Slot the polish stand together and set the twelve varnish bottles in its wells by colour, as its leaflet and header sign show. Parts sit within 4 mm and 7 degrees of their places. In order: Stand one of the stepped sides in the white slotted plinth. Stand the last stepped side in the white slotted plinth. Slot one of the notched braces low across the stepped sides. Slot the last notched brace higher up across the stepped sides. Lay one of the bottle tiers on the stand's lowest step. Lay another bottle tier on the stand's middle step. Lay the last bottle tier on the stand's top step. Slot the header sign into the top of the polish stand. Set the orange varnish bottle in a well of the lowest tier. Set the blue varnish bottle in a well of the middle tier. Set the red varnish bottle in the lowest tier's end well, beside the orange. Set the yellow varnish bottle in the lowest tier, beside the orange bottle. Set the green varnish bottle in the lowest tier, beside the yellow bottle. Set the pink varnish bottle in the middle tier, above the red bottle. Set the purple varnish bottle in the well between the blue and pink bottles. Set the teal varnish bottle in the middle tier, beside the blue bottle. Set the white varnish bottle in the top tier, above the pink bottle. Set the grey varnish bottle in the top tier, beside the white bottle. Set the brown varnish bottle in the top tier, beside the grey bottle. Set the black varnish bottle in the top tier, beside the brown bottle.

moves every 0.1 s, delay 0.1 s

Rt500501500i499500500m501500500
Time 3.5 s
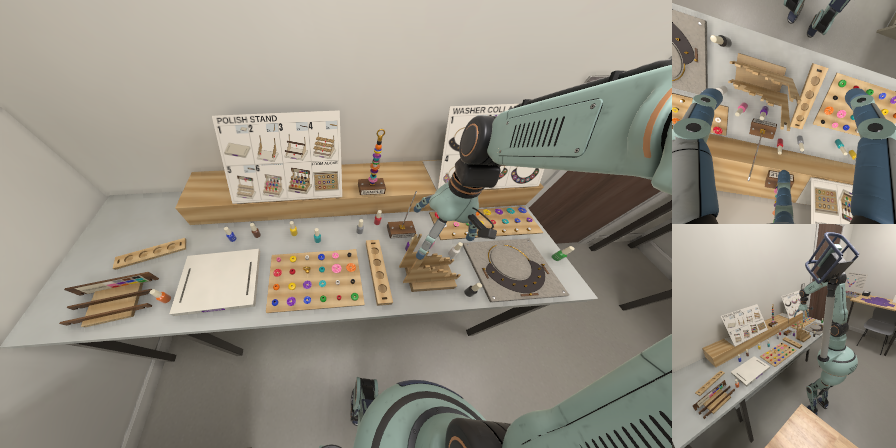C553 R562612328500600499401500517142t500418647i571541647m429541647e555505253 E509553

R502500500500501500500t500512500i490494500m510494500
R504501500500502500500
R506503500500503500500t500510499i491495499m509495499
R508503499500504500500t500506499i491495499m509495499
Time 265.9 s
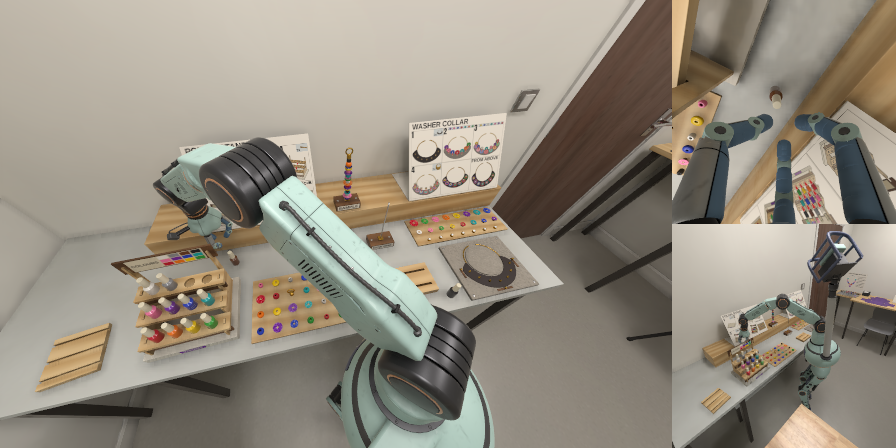C549 R402651364497599512476488596030t500477646i519512646m480512647e469548314 E457549

R502524500
R501512499
R500504499
hold
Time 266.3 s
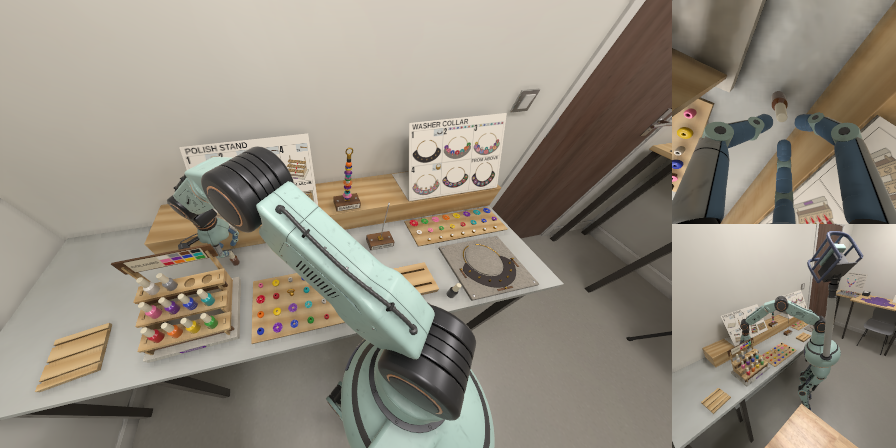C549 R403660364497599512476488596030t500477646i519512646m480512647e467552315 E457549

hold
hold
R500506500
R500512500t500504500i497498500m503498500
R499518501t500503499i496497499m505497498
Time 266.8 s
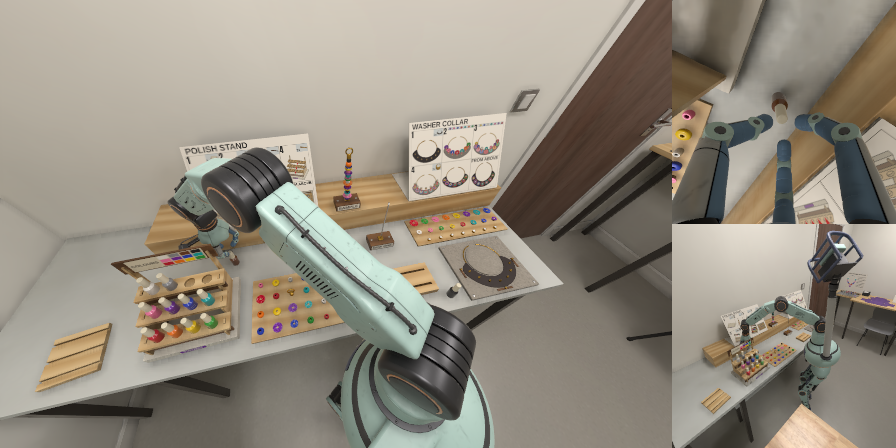C549 R403662364497599512476488596029t500477646i519512646m480512647e467553316 E457549

R499520501t500504500i497498500m504497500
R500518500t500501500i498499499m502498499
R500512499t500505498i494497497m506497497
R500506499t500501500i499499500m502499500
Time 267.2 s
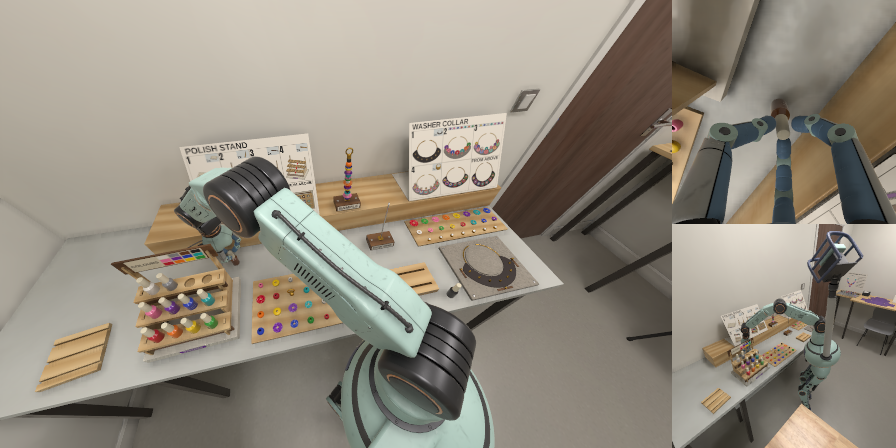C549 R403669364497599512476488596020t500481646i516509646m485508646e465557317 E457549

R500502500t500503499i496497499m505497499
Rt500506498i493495497m508496497
Rt500505498i494497497m506497497
hold
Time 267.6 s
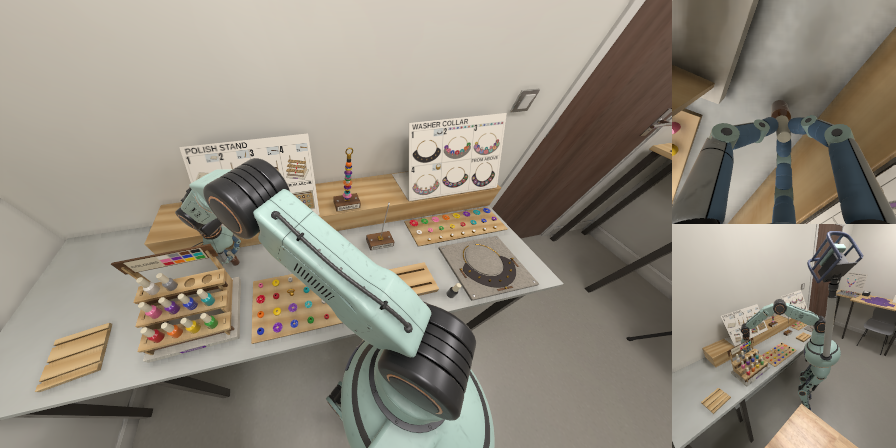C549 R403670364497599512476488596013t500484645i512507645m489507645e464558317 E457549

Rm505497497
Ri494497497
Rt500505498
Rm506496497
hold
Ri493496497
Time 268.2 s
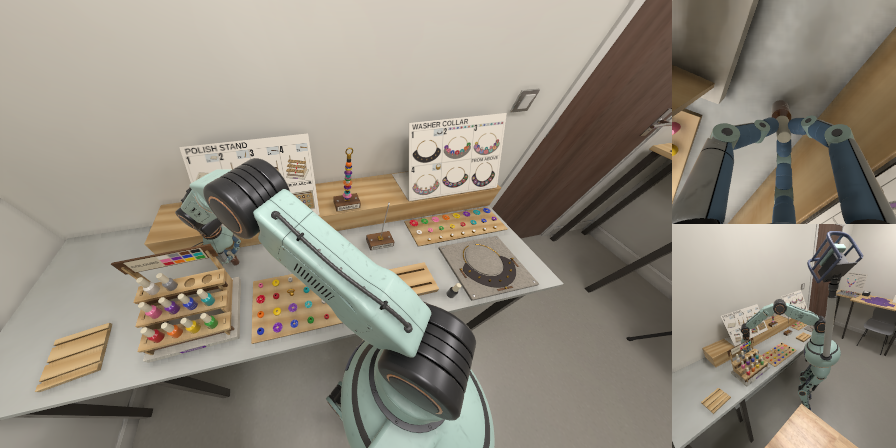C549 R403670364497599512476488596012t500484645i512507645m489506645e464558317 E457549

hold
R500499500t500506498m507496497
R500490500m507496496
R500478501i493496496m508496496
R498462502t500506497i492496496
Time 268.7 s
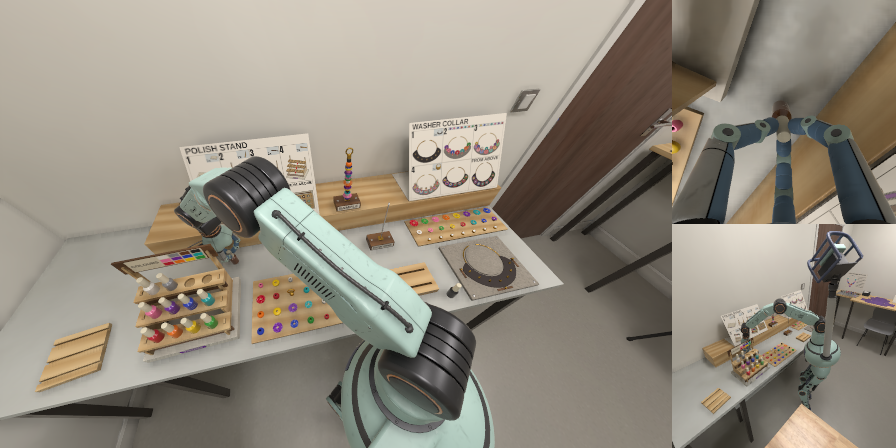C549 R403667364497599512476488596012t500485645i512507645m489506645e465557317 E457549

R495449503i492495496
R492439502
R491436500t500507497m507495496
R490436494i493494496
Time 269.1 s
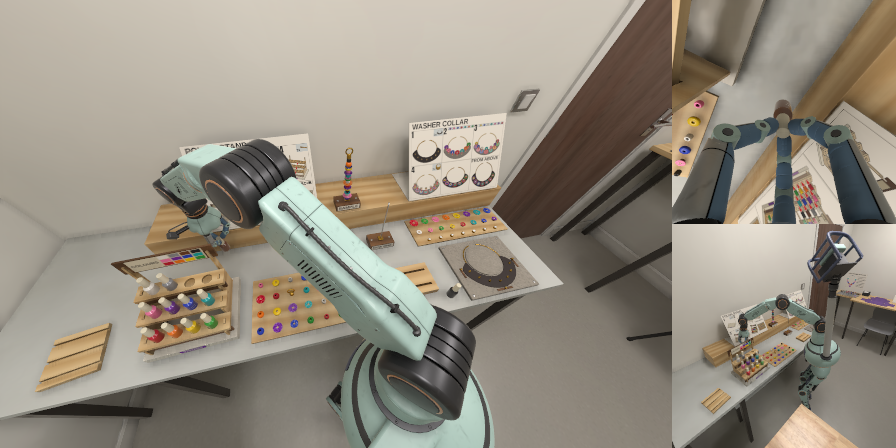C549 R400645365497599512476487596011t500485645i511507645m490506645e469549314 E457549

R490436488
R491438480
R492443472499500500500
R492448461
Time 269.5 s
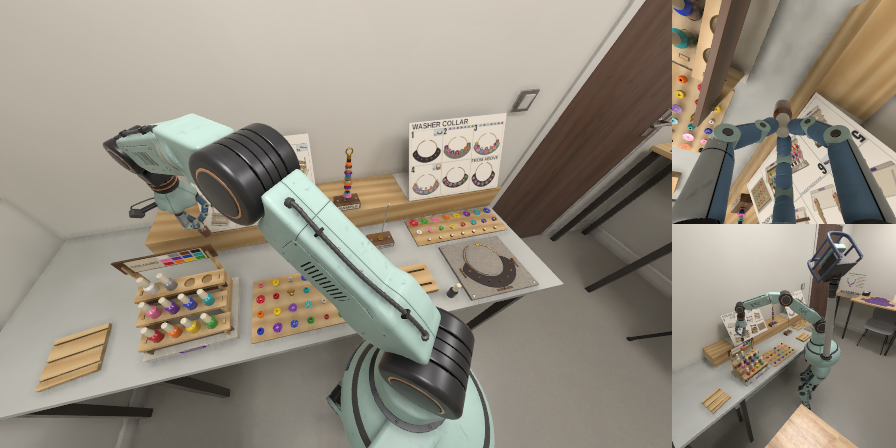C549 R396618359497599512476487596011t500485645i511507645m490506645e472540308 E457549

R493456453
R495472446
R496490444499499499500
R497512451
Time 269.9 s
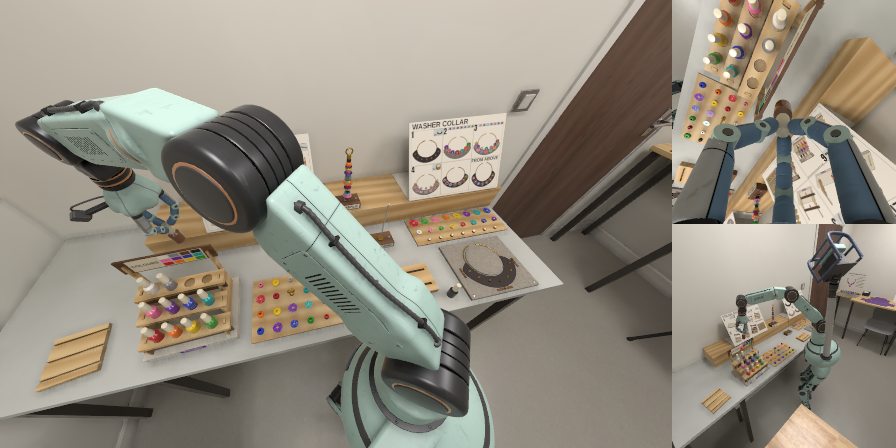C549 R393602338497599512476488596011t500485645i511507645m490506645e475531298 E457549

R497530462
R497546478
R496553492i494493495m506495496
R497548503
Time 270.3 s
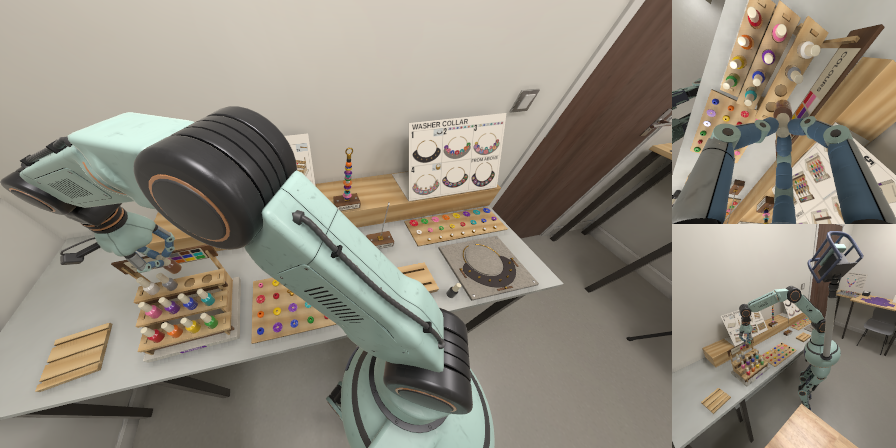C549 R392617324497599512475488596011t500484646i511507645m490506645e474529292 E457549

R497536508
R499524506500499501500
R499516503
R500508501
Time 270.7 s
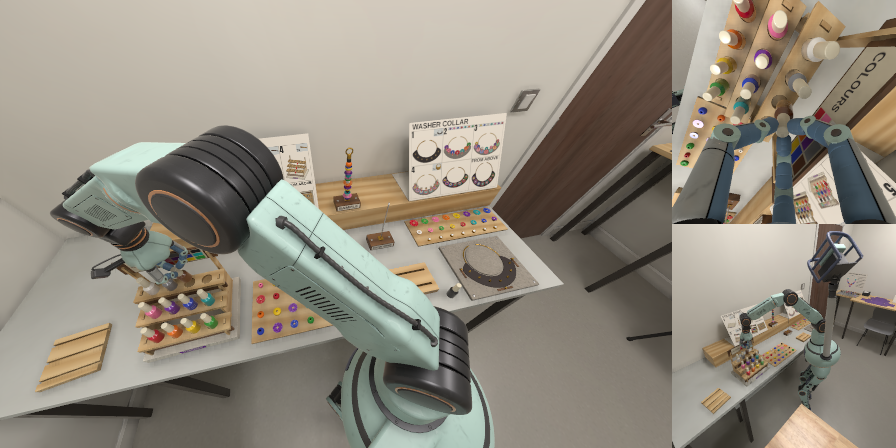C549 R391631326497599511475488596011t500484646i511506644m490506644e470534294 E457549

hold
hold
Rt500508496i494494497m505496497
hold
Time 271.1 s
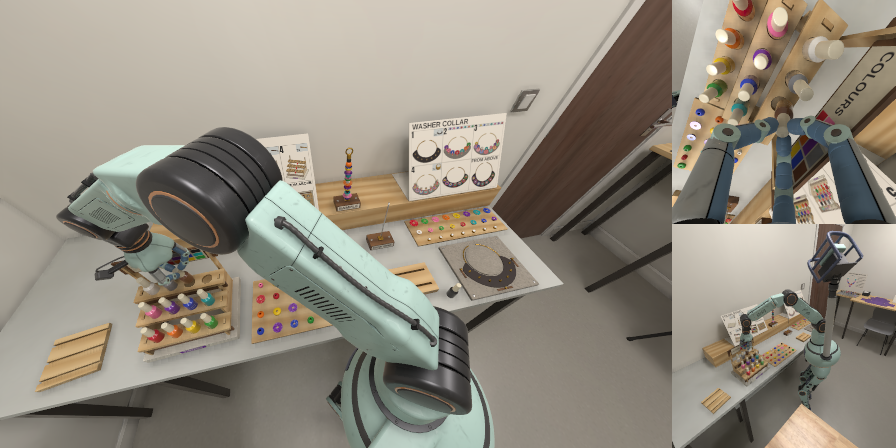C549 R391633326497599511475488596011t500484646i511506644m490506644e469535294 E457549

hold
R500494501497501499500
R501489502493501498500
R501488502492500498500
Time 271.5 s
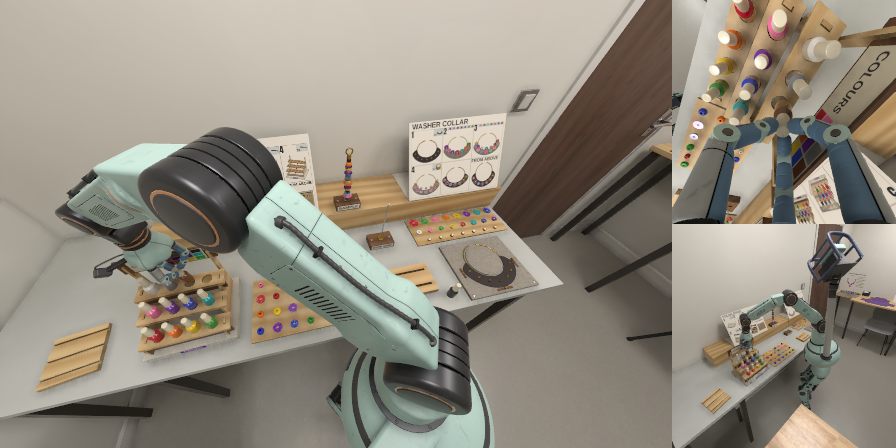C549 R391631326498600508475491597011t500484646i512506645m490506644e469535295 E457549

R500491501492500498500
R500500500
R500508501498500499500t500508496i493494496m504495498
R500508500
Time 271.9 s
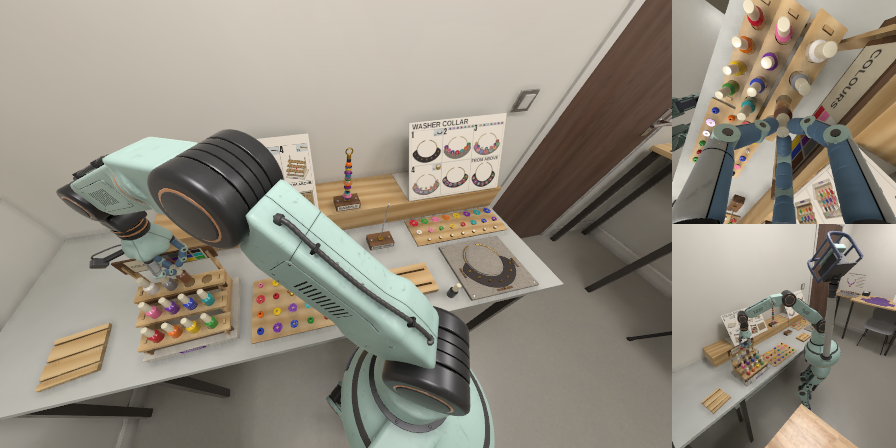C549 R391629327500600499475501597011t500484645i512506645m490506644e469537297 E457549

R500503500
hold
hold
hold
R500504499501500501500
